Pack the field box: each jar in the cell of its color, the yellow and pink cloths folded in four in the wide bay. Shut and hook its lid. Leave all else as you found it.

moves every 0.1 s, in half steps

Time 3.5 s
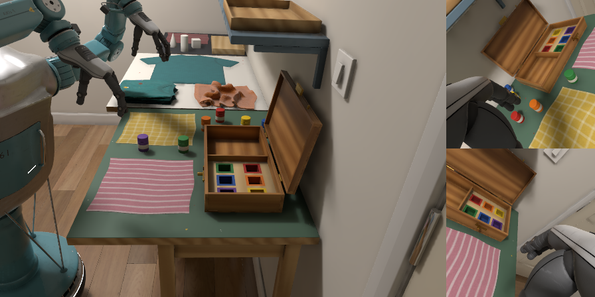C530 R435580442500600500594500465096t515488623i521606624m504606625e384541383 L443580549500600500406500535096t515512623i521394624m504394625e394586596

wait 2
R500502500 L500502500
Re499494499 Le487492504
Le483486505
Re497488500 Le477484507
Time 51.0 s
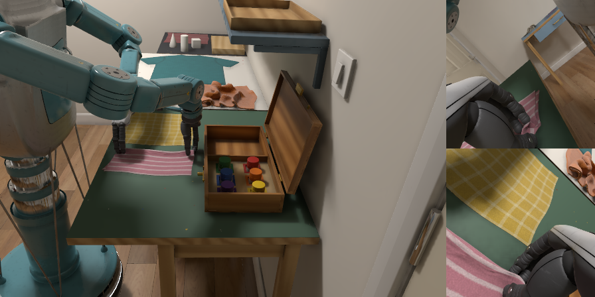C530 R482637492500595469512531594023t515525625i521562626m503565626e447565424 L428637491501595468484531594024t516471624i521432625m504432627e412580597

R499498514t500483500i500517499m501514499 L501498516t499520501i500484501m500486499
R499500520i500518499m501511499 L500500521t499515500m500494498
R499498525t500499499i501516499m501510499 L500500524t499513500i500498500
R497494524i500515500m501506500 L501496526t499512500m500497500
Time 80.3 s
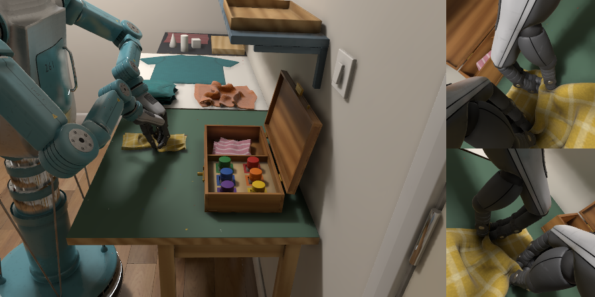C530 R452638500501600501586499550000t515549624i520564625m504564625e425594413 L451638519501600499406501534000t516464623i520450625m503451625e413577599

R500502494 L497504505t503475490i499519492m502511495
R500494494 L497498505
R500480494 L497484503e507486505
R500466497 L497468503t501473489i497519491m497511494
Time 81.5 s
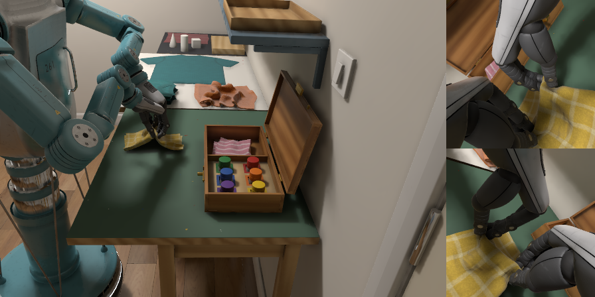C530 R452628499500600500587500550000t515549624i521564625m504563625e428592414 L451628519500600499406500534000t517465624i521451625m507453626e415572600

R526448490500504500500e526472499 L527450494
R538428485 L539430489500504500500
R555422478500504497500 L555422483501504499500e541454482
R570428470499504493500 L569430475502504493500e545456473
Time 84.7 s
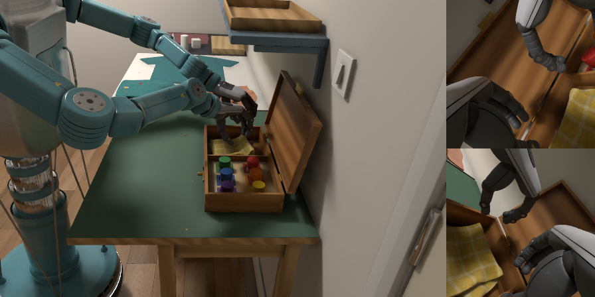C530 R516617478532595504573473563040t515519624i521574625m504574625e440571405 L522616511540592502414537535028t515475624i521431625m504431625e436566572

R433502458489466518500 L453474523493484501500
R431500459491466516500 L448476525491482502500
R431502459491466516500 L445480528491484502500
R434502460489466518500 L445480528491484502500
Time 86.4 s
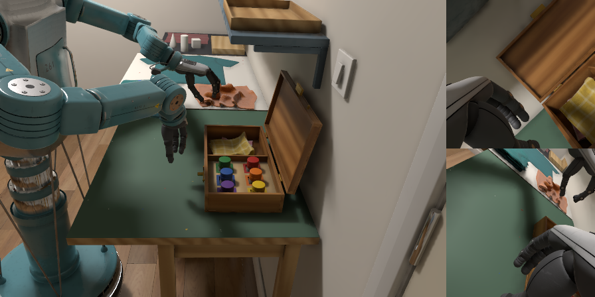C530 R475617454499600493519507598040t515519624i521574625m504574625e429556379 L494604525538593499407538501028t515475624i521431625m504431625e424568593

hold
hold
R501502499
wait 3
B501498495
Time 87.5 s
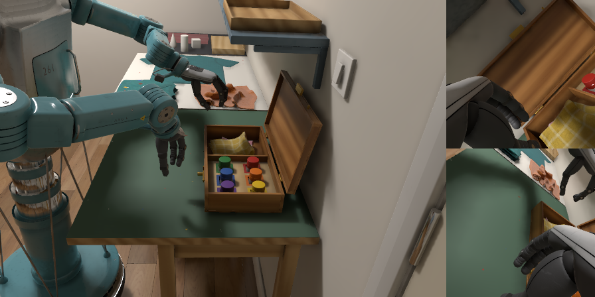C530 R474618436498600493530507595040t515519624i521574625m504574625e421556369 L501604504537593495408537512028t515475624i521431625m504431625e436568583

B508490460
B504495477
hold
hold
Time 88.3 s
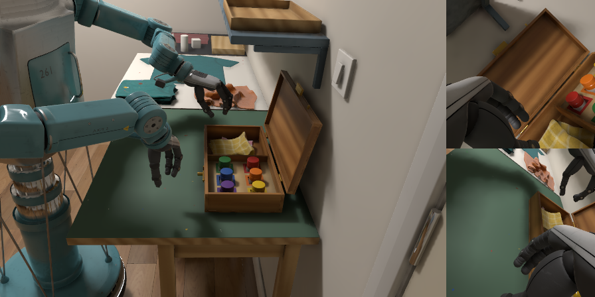C530 R472618427498600493535507593040t515519624i521574625m504574625e414556362 L503604494537593493409538517028t515475624i521431625m504431625e446568574

L500498500
L502494496499498496500
L502486490499498490500
L505472482497496481500
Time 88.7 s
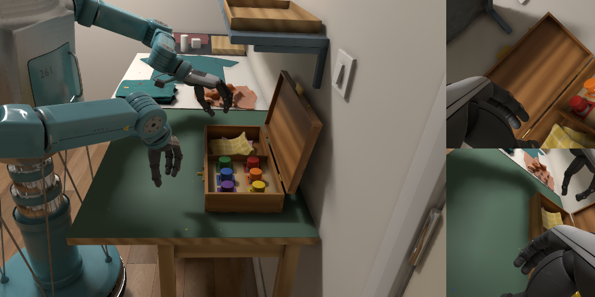C530 R472618427498600493535507593040t515519624i521574625m504574625e414556362 L503602493542591493411542516028t515475624i521431625m504431625e446568573

L511458474496494474500
L522446464496492469500
L535440461496492466500
L553438460496490471500e526488448
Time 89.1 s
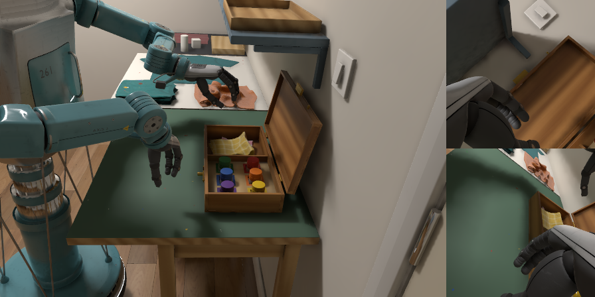C530 R472618427498600493535507593040t515519624i521574625m504574625e414556362 L510590486561579493422561509028t515475624i521431625m504431625e449570566

L569438463497488479500e529476442
L580440463498490483500e527472438
L584442465499490484500e523474436
L582448469501490486500e519474437
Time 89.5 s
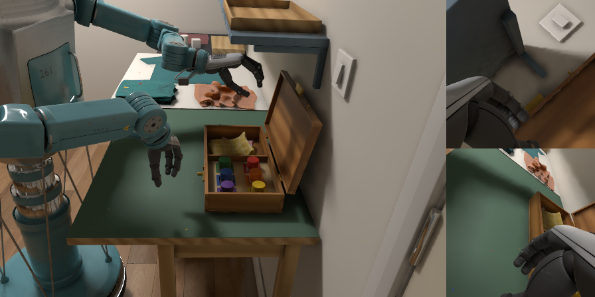C530 R472618427498600493535507593040t515519624i521574625m504574625e414556362 L527577478570571498429570503028t515475624i521431625m504431625e454564553

L579454472499492487500e515476438
L576468480499494490500e510478448
L573484488e507482456
L570498497e505486463
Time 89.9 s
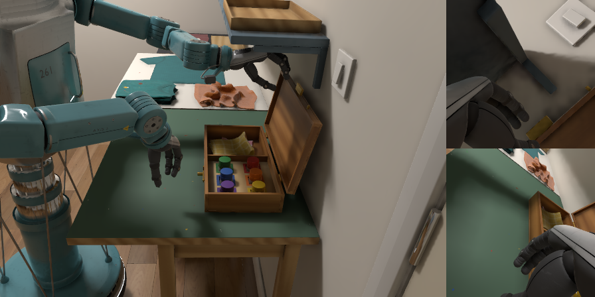C530 R472618427498600493535507593040t515519624i521574625m504574625e414556362 L543571475574567501433574500028t515475624i521431625m504431625e457560541

L566508502e502490466
L554516503e500496470
L540520502e499500474
L521524503e497506484
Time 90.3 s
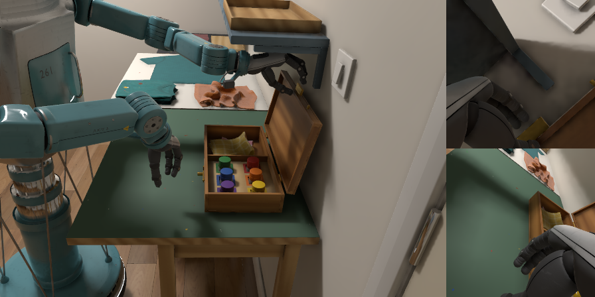C530 R472618427498600493535507593040t515519624i521574625m504574625e414556362 L553574475574567500433574500028t515475624i521431625m504431625e457558534

L507524502e496508493
L493516501
L480506499
L455500498m500501500
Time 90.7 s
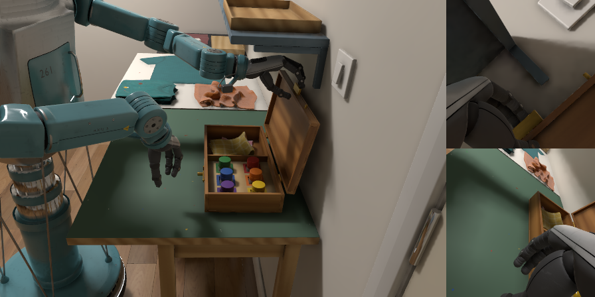C530 R472618427498600493535507593040t515519624i521574625m504574625e414556362 L551577475574567500433574500029t515475624i521430626m504430625e456560535

L432500496i500502500
L412500495e496518541
L401504495i500503500e494520538
L396514494e491524532
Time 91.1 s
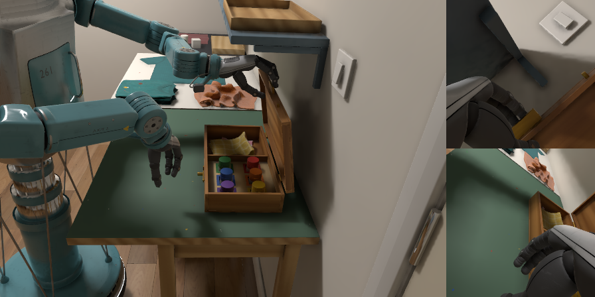C530 R472618427498600493535507593040t515519624i521574625m504574625e414556362 L532577474574567500433574500028t515475624i521432626m504432625e455564543

L396520494e489528521
L397530496e486532515
L402540496i500500499e484536506
L412556495i500499500e480542502
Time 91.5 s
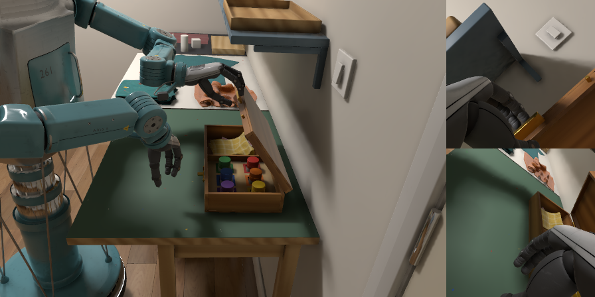C530 R472618427498600493535507593040t515519624i521574625m504574625e414556362 L511584473574567500433574500027t515475624i521433625m504432625e453571547

L424572496e476546497
L435586496e473548494
L446592497e472548493
L460594498e472546493
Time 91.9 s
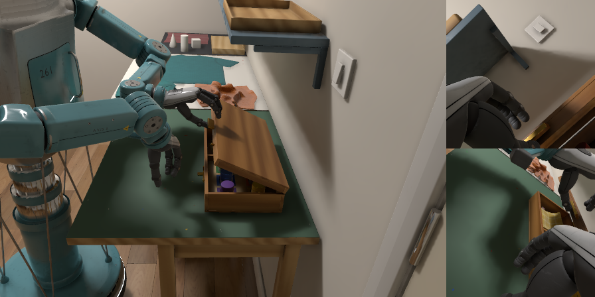C530 R472618427498600493535507593040t515519624i521574625m504574625e414556362 L498602472574567500433574500028t515475625i521432626m504432625e447581546

L472590498e474540491
R503502500499498501500 L483576499e476532492
R504504502497496500500 L490560498e482524492
R505506503496492501500 L496544498e486516494
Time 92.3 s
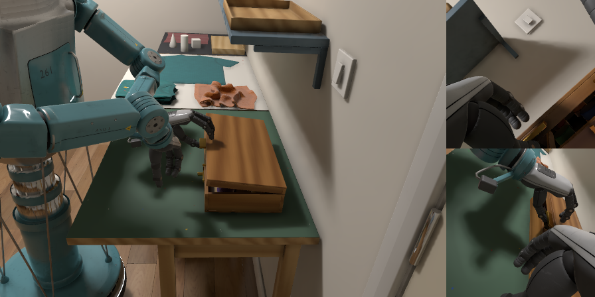C530 R473618427498600492534508594040t515519624i521574625m504574625e414556362 L494617472574567500433574500028t515475625i521432626m504432625e442588544

R508510506494488503500 L499530499e490510495
R515516514490486504500 L500520500t500499500e495506497
R516524521487482504500 L500516500
R514524525484480501500 L501510501
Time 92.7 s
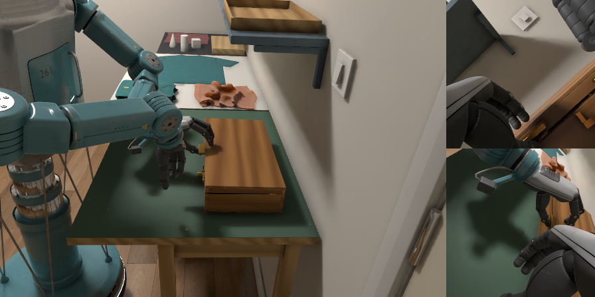C530 R476622430497599484522516596040t515519624i521574625m504574625e421557368 L494622472574567500433574500029t515476625i521432626m504432625e441590543

R511524530483482496500 L501506501t500498499
R509524535482484492500 L500504500
R508526539484484491500 L500506500
R505526544484484491500 L500506500
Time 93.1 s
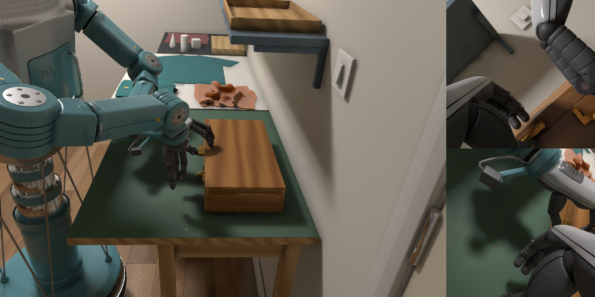C530 R478627437504596472511527596040t515519624i521574625m504574625e428559376 L494623472574567500433574500027t515474624i521432626m504432625e440590543

R503528545484484491500 L500506500
R503526540486486491500 L499510501
R502522533489490494500 L499514501t500501501
R502514523493494495500 L499520501
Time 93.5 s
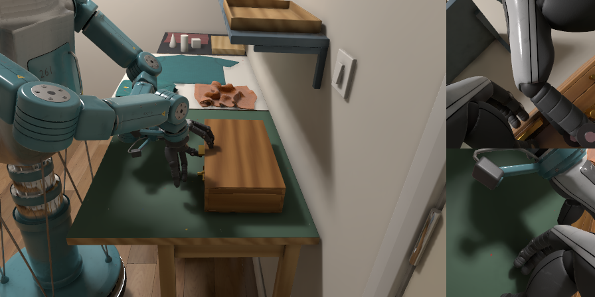C530 R479632445513592464505536593040t515519624i521574625m504574625e433561384 L494624472575566500434575500029t515474624i521430626m504429625e440591543

R502508514496496498500 L499522501
R503504506 L500522503500500503500m500504500
Li500504499
Li500506499m501508500
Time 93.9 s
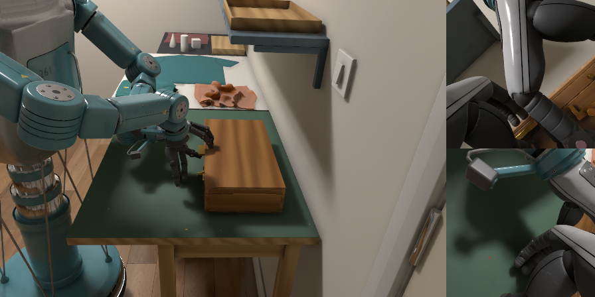C530 R479633446513592463504537593040t515519624i521574625m504574625e434561386 L493624472576565500435576500033t515475625i521428626m504427626e439591542

Lm501509500
Li500507499m501510500
Li499508498m500511499
R503502500 Lm500511498
R504502502 Li499508498m500512498
hold
Lm501513498
Li500507499m501513497
Li500507499
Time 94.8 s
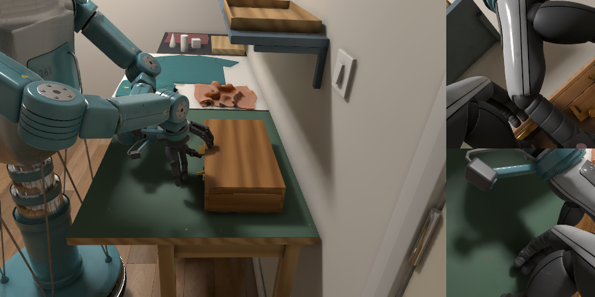C530 R479633447513592463504537593040t515519624i521574625m504574625e434561387 L493624472576564500436576500030t515475625i521431625m504428627e439591542

R510502499 Lm500514496
R520504498 Lm500514496
R531508499 Lm500515496
R540510499 Lm500515496
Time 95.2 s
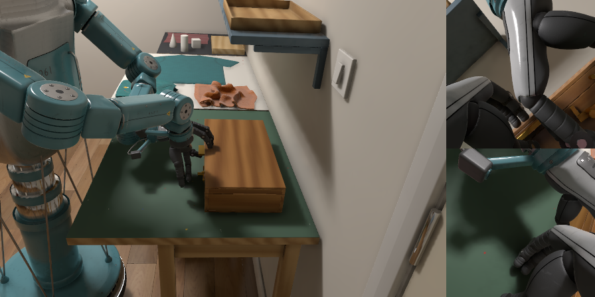C530 R482633446513592463504537593040t515519624i521574625m504574625e435562389 L494624472576564500436576500029t515475625i521432625m504429626e439591542

R540508499 Lm501515495
R533504498e510494518 Lm501516495
R520498498
R511490498 Li500506499m500516495
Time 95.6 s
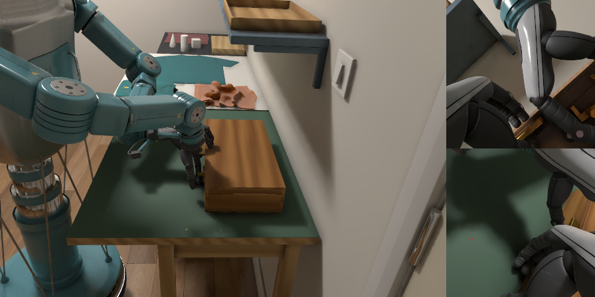C530 R489634446513592463504537593040t515519624i521574625m504574625e437561393 L494624472577564500436577500029t515475625i521432625m504429626e439591542

R503486497504498499500 Lm500517494
R503484495513498499500
R502486493518498500500
R503488492520498501500 Lm501517494
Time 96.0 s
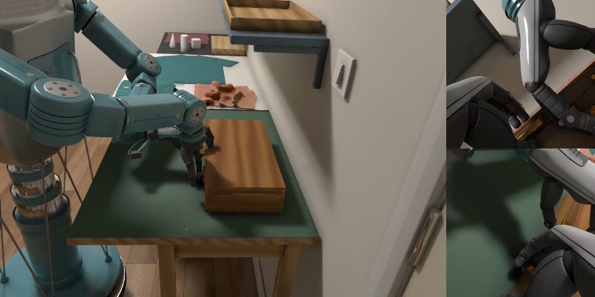C530 R489631445514594470503530595041t515519624i521574625m504577626e435561389 L494624472577564500436577500029t515475625i521433625m504430626e439591542

R503488492520498501500 Li500505499m501518494
R503490492521496500500m500495498
R503492489521496500500 Lm500518493
R503494489521498500500m500493498
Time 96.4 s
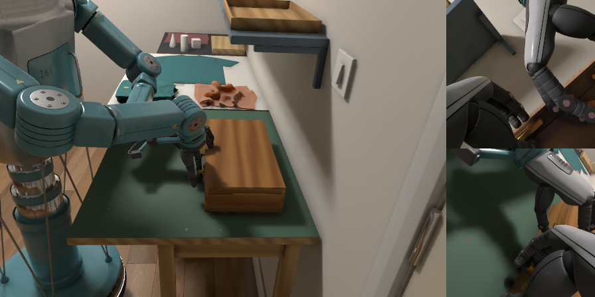C530 R489630444514598484500516599042t515519624i521574625m504578626e432564384 L494624472577564500436577500028t515475625i521433625m504430626e439591543

R504494486521498500500 Li500504499m500518493
R504496486521498500500m500492498
R504498483523498501500m500491498 Lm501519493
R504500483521498500500
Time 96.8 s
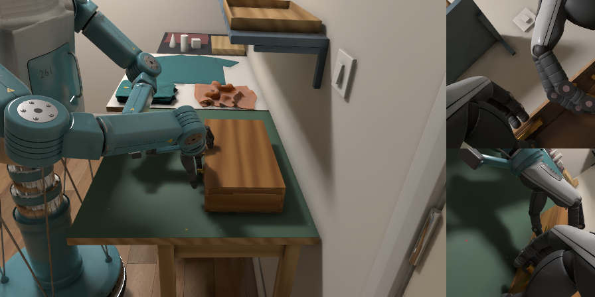C530 R489629443514599500498501600042t515519624i521574625m504578626e428567381 L494624472577564500436577500028t515475625i521433625m504430625e439591542

R504500480520498501500m500490497 Li500503500
R504502480520498501500m500490497
R503504479517498501500m500489497
R503504476 Li500503500m500520493
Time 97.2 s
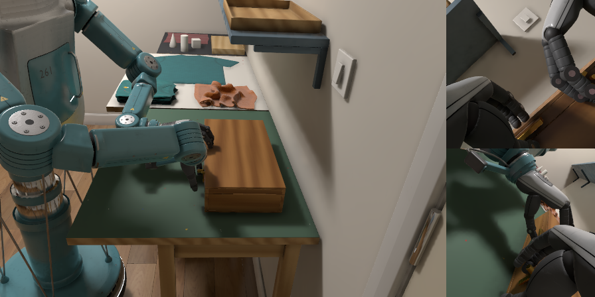C530 R489629441514598513496487599041t515519624i521574625m504576625e425571380 L494624472577564500436577500028t515475625i521433625m504430626e439591543

R502502485501502501500 Lm500520492
R499502499499506501500m501490497 Li500502499
R491500505497508503500 L499518501i500502499
R481500503497512505500 L497508503501504510500
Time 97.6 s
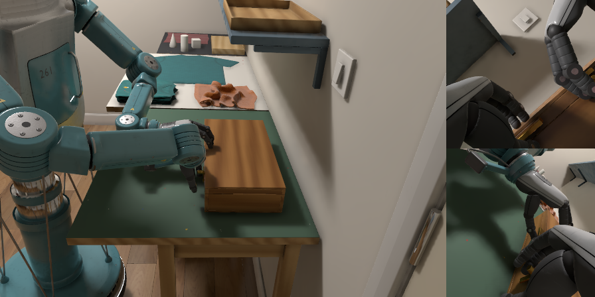C530 R489629440513598513499487599039t515519624i521574625m504572625e425571379 L494624472576565500435576500028t515475625i521433625m503431625e439591542

R465492497494516508500m500493498e481480466 L493498504501506513500m501520492
R445482487491522511500m500495499 L484490506501508513500i500501500
R439466477489526512500m500502501 L467482514502512514500i500499501e509482540
R445452466488530514500m500507502 L449474524502516517500i500498501m501508497e508480557
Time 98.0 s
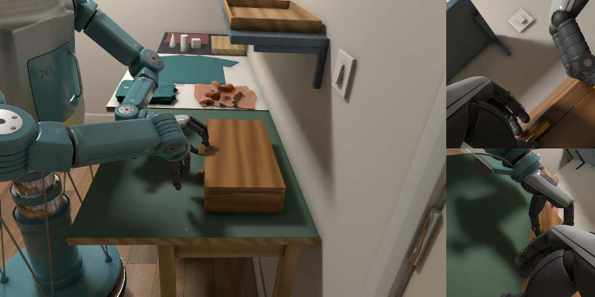C530 R479625437508600505514494599036t515519624i521574625m505567623e419565369 L490621473571570496430571505020t515476625i521434625m504447619e441589548

R457442461489530512500m500507502 L437464538503520519500m500494503e504476574
R461444460489528512500m499505501 L431462551503524521500i500499500m500485507e499468589
R471454467491522511500 L433462557503524521500m500484506e495462593
R480468478494516508500 L437462556503522519500e491460586
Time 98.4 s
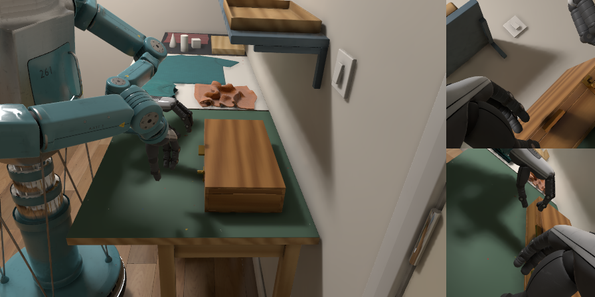C530 R471614429501600497534503594040t515519624i521574625m504574625e412556360 L476614483559580487422560519025t515475625i521432626m504437624e441582566

R489484488497508505500m500501500 L449470545503518516500m500495501
R495494494 L466480531502512511500
L483490518501506507500
L493496507
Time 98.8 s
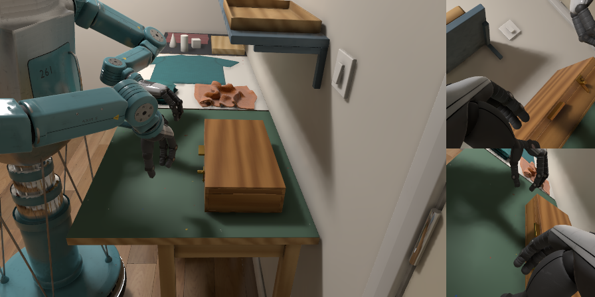C530 R469611427498600495537505593040t515519624i521574625m504574625e411554359 L468609490550585483420553527028t515475625i521432626m504432625e439577577

L499498501500502500500
hold
hold
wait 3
R499500501 L501502501
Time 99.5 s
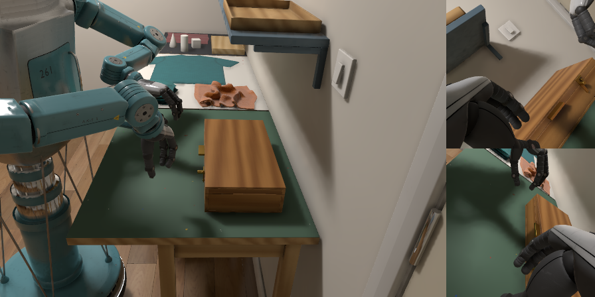C530 R469611427498600495537505593040t515519624i521574625m504574625e411554359 L468609490550585482420553528028t515475625i521432626m504432625e439576577

hold
hold
hold
hold
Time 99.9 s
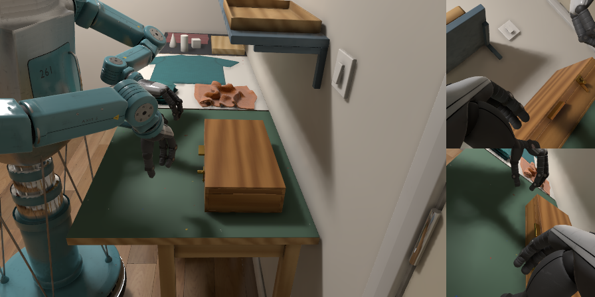C530 R469611428498600495537505593040t515519624i521574625m504574625e411554359 L468609490550585482420553528028t515475625i521432626m504432625e439576578

hold
hold
hold
hold
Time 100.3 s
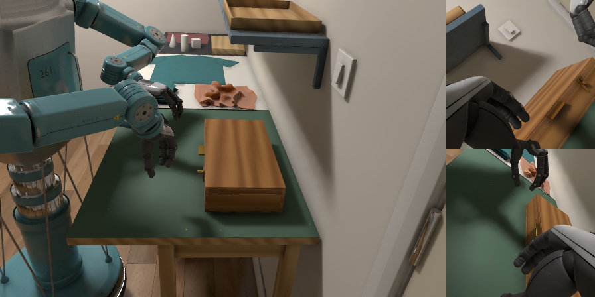C530 R469611427498600495537505593040t515519624i521574625m504574625e411554359 L468609490550585482420553528028t515475625i521432626m504432625e439576578

done
